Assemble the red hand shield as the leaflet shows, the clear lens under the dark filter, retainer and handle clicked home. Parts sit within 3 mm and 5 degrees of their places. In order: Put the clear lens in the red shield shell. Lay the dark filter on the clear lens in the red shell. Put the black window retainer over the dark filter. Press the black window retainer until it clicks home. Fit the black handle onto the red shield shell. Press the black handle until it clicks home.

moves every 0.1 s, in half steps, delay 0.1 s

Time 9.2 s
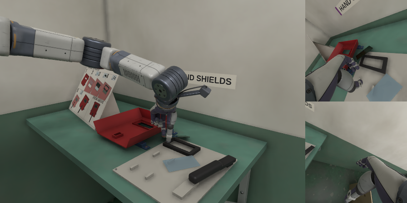C516 R559505295500600500590500544096t515488623i521606624m504606625r487607622l472604602e510495215 L512573404497600501505501400036t515478625i524428625m506427625r490460564l478461559e452507426

hold
L504500498
hold
hold
L508506488502494501500t500501500i500499500m500498500
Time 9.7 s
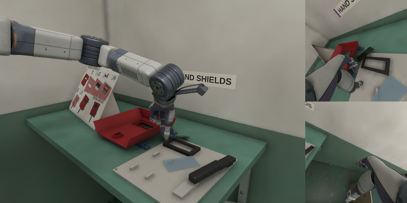C516 R559505295500600500590500544096t515488623i521606624m504606625r487607622l472604602e510495215 L511573405496600500503501400038t515480625i524427625m506427625r490460566l478461559e450505429

L519512474503488502500t500510500i500490500m500490500e535500465
L536520456506480502500e557498439
L545522446508474503500e564508420
L549526439509470504500e567522401
R500500500 L547526440508472505500
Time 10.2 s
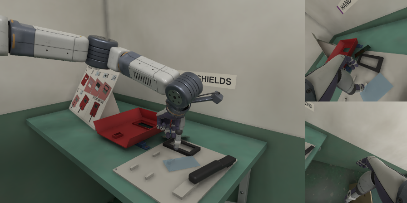C516 R559505295500600500590500544096t515488623i521606624m504606625r487607622l472604602e510495215 L518577396494600504518505402057t515489625i524417625m506417625r490460566l478461559e460506418

L537522450507476504500
L526516464505482503500
L514508483
hold
hold
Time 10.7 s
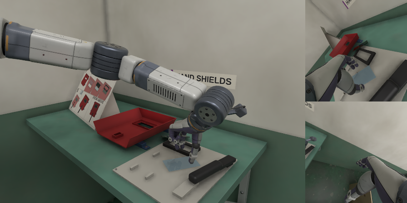C516 R559505295500600500590500544096t515488623i521606624m504606625r487607622l472604602e510495216 L525581387490599507533510406058t515489625i524417625m506417625r490460566l478461559e470512397

L500500500
hold
L500506500
L499518502
L498526503
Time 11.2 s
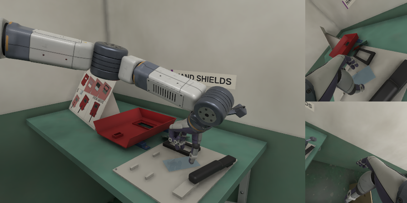C516 R559505295500600500590500544096t515488623i521606624m504606625r487607622l472604602e510495215 L525581387490599507533510406058t515489625i524417625m506417625r490460566l478461559e470512397

R500500500 L499526502
L499522502
L499520502
L499514502
hold
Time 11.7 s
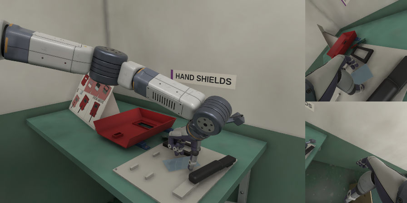C516 R559505295500600500590500544096t515488623i521606624m504606625r487607622l472604602e510495215 L525587388490599507533510406058t515489625i524417625m506417625r490460566l478461559e469515396

hold
hold
Lt500487500i500512500m500512500
hold
Lt500487500i500512500m500512500
Lt500499499i499500499m500499499
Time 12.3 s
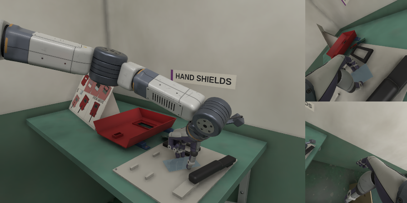C516 R559505295500600500590500544096t515488623i521606624m504606625r487607622l472604602e510495215 L525587388490599508533510406038t515479625i524427626m506427626r490460566l478461559e469516396

Lt501492498i499503499m500504498r500499498l501499498
Lt501490497i499503499m500505498r500500497
Lt501489498i500505500m500507499r500500497l501500497
L500498500r500500497l501500497
L500496500r500500497
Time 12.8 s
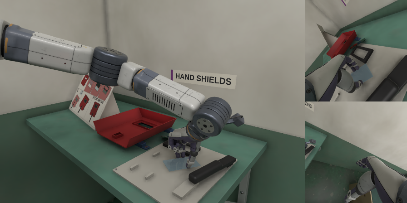C516 R559505295500600500590500544096t515488623i521606624m504606625r487607622l472604602e510495215 L525587388490599508533510406035t515478624i524429625m506427625r490460563l479461557e469516396

L500492500r500500497l500500498
L497480505500502500500r500500497l500500498
L493464514498506499500
L486454536497514501500r500499498l500499498
L476456563494526501500e467456588
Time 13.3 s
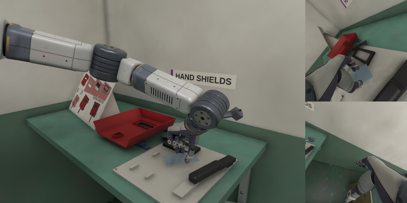C516 R559505295500600500590500544096t515488623i521606624m504606625r487607622l472604602e510495215 L524582390491599507530510405035t514478624i524429626m507427626r490460559l479460553e468513400

L465464582493534503500e452452603
L462472587492538505500r499499499l500499499
L463476586493538507500
L463478586494538506500
L464480584496536507500r500499499l500499499
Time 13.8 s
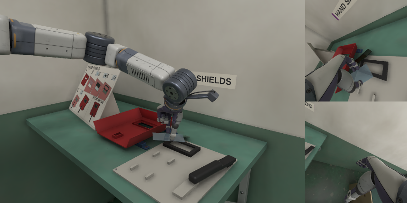C516 R559505296500600500590500544096t515488623i521606624m504606625r487607622l472604602e510495215 L516574410489599504500504400035t514478624i524429626m507427626r490459557l478459552e456503423

L464482584496536507500e429466566
L466482585496536507500e425464561
L466484585496538507500e421470556
L466486585496538507500e417478551
L466486585496536507500e416476545
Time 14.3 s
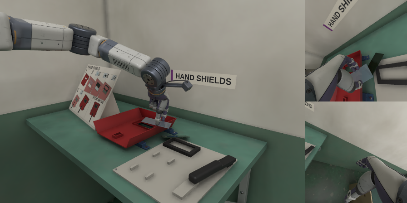C516 R559505295500600500590500544096t515488623i521606624m504606625r487607622l472604602e510495215 L506570432485599505467499405035t514478624i524429626m507427626r490458556l478458551e437495440

L463492586497536508500
L464494584497538508500
L465504582497538508500
L466520581498536506500
L473540564499528504500e459506512
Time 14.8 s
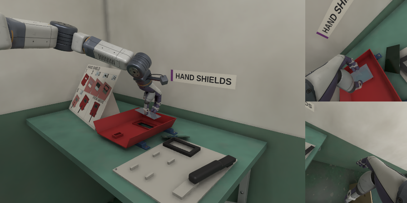C516 R559505295500600500590500544096t515488623i521606624m504606625r487607622l472604602e510495215 L497569453480598507439494421035t514478624i524429626m507427626r490458556l478458551e417492449

L486552536501516503500
L497544512
L500524500
hold
hold
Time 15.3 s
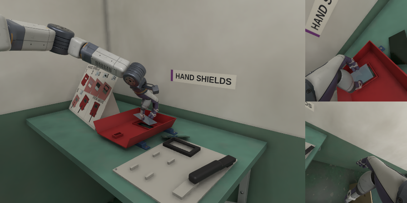C516 R559505295500600500590500544096t515488623i521606624m504606625r487607622l472604602e510495216 L495578460479597509431492428035t514478624i524429626m507427626r490458556l478458551e412494450

L500500500
hold
L501510498
L499518497503500499500
L499518497
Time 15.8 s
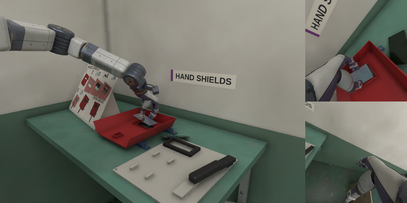C516 R559505295500600500590500544096t515488623i521606624m504606625r487607622l472604602e510495216 L495579460479597510431493428035t514478624i524429626m507427626r490458556l478458551e412495450

L498514499
L502508501
hold
L503502502
L503502502501500498500
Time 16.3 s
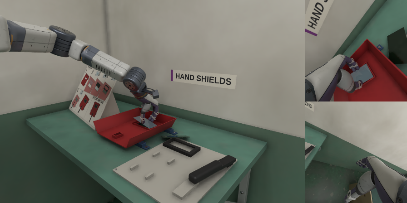C516 R559505295500600500590500544096t515488623i521606624m504606625r487607622l472604602e510495216 L495582460480597511431494428035t514478624i524429626m507427626r490458556l478458551e413496450

L501502498505500496500
L499502494507500493500
L497506493508500491500
L498508496507500493500
L499506497505500496500
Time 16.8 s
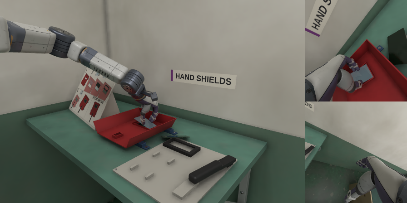C516 R559505295500600500590500544096t515488623i521606624m504606625r487607622l472604602e510495216 L495583459484598516431501427032t515477624i523433625m506426626r490458556l478458551e412497450

Lt501491498m500507498r500499500
Lt501496499i500496500m500503498r500500501l500501501
Lt500505500i500489501m500496499r500501506l501502505
Lt500512500i500485500m500491499l501503506
Lt500513500i500488500r500501504l501502506
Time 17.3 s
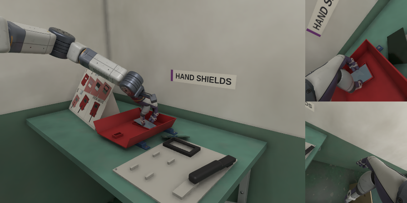C516 R559505295500600500590500544096t515488623i521606624m504606625r487607622l472604602e510495216 L495583459485597517431502427039t515479624i523426626m506424625r490459560l478460554e412498450

Lr500502504l500501504
Ll500500502
Lr500500502l500500501
Lr500499502
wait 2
L501476498
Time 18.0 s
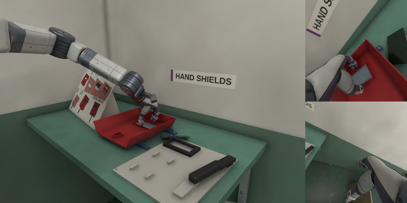C516 R559505295500600500590500544096t515488623i521606624m504606625r487607622l472604602e510495216 L495583459485597517431502427058t515490624i523417625m506417625r490460566l478461559e412498450

L507454493500498500500
L530446472495490504500e528474494
L553454448490484508500e570476481
L574466431486478510500
L580480425485474509500
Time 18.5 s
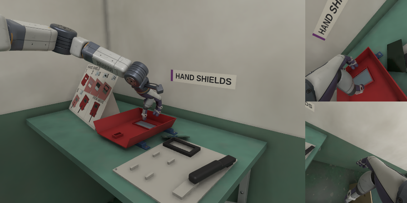C516 R558505296500600500590500544096t515488623i521606624m504606625r487607622l472604602e510495216 L500574454483598513436498423058t515490624i523417625m506417625r490460566l478461559e418494449

L579492423485474509500
L577496426483474508500
L575510425484474506500e594516437
L568524432485478505500e585524436
L547540454491486503500e556528451
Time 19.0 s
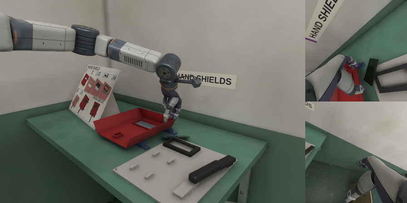C516 R559505296500600500590500544096t515488623i521606624m504606625r487607622l472604602e510495215 L519572434475597494455482412058t515490624i523417625m506417625r490460566l478461559e443496436

L523548479e532530469
L505536496500498500500
hold
hold
hold
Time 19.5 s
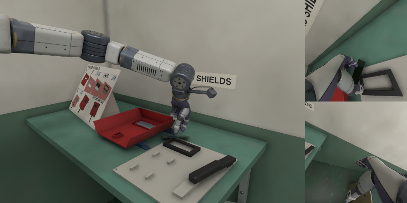C516 R559505296500600500590500544096t515488623i521606624m504606625r487607622l472604602e510494215 L526580428473596488462478410058t515490624i523417625m506417625r490460566l478461559e451502428

hold
hold
L499516502
L499532502
L500538500
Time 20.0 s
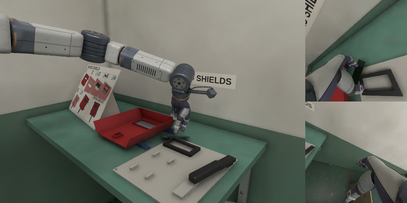C516 R559505295500600500590500544096t515488623i521606624m504606625r487607622l472604602e510495215 L526580428474596488461478410058t515490624i523417625m506417625r490460566l478461559e451502428

L503528499
L512518496500502500500
L522510493498504499500
L522510493498508499500m500499501
L518508495498510499500i501500500
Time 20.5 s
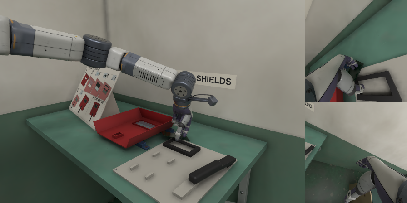C516 R558505295500600500590500544096t515488623i521606624m504606625r487607622l472604602e510494215 L528586427474596489460478411058t515490624i523417625m506417625r490460566l478461559e453506425

L514506497497510498500
L511504498497510498500
L508504498498510496500m501498501
L510504499498512496500
L510502499497512498500
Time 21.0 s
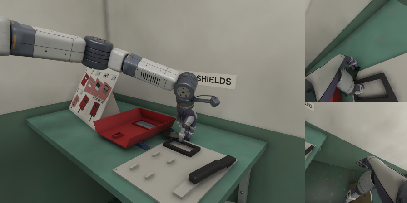C516 R559505295500600500590500544096t515488623i521606624m504606625r487607622l472604602e510495215 L531587426475596489452478415058t515490624i524417625m506417625r490460566l478461559e454507424

L511502502497512498500
L512502500498510496500
L511502502498510496500
L512502500498510496500
L511502502498510496500
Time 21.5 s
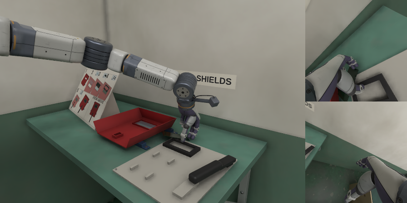C516 R559505295500600500590500544096t515488623i521606624m504606625r487607622l472604602e510495215 L534588426476597490443478421059t515490624i524417625m507416626r490460566l478461559e454507425

L512502503496510495500
L511500505496510495500m499501499
L511500505496510495500
L512500503496510495500
L512502503495510497500
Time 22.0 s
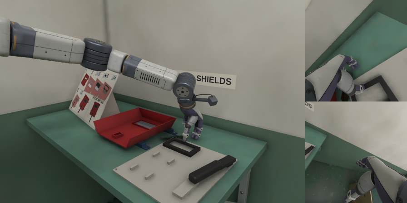C516 R559505295500600500590500544096t515488623i521606624m504606625r487607622l472604602e510494215 L537588427479597489436478427058t515490624i524417625m506417625r490460566l478461559e453508425

L512502503495510497500
L511502505498510496500
L511502505498510496500
L513502506498510496500
L514502504495510497500
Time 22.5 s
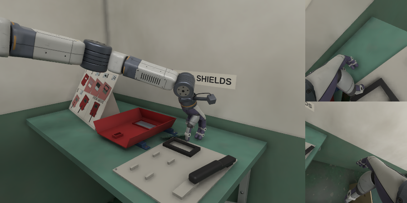C516 R559505295500600500590500544096t515488623i521606624m504606625r487607622l472604602e510495215 L540588428481597488429478434058t515490624i524417625m506417625r490460566l478461559e453509425

L514500504497510498500
L516500505497512498500
L514494504497510498500e506494494
L509486504
L506478506502494497500
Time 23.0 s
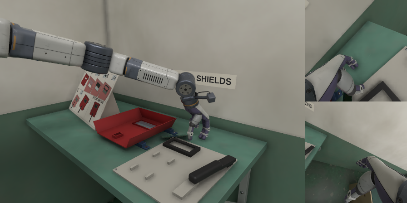C516 R559505295500600500590500544096t515488623i521606624m504606625r487607622l472604602e510495215 L544588429482597486422477441058t515490624i524417625m506417625r490460566l478461559e454510423

L500480507503482495500
L498484511507472493500
L500490512507466493500
L500496512510462492500
L500498512510462492500
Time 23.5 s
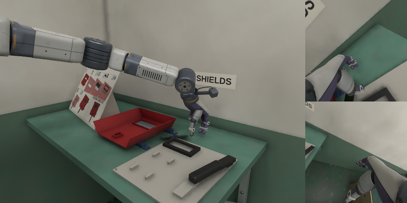C516 R559505295500600500590500544096t515488623i521606624m504606625r487607622l472604602e510495215 L545584432488599487432483428058t515490624i524417625m506417625r490460566l478461559e454507424

L500498512509462494500
L500498512509462494500
L500500512510462495500
L500502512512464496500e522500474
L499502509511468498500
